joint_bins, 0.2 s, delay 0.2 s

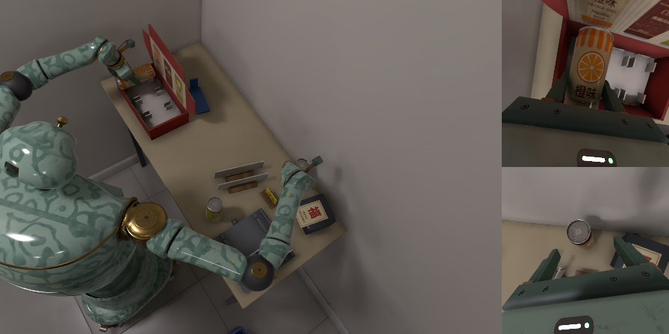R joints 91 103 -84 99 -118 63 4, 437 -642 179, 57 -20 -80, -35 -93 -1, 100. L joints 90 19 -81 63 -125 82 -19, 663 81 117, 29 -26 -92, -64 -77 1, 57. Torso joints 310. Base. Camera -111 -439 1250, 43 -2 -90, 25 -96 14

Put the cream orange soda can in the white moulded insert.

128 128 128 128 127 129 129 231 128 128 128 127 128 128 128 110 128 128 128 128
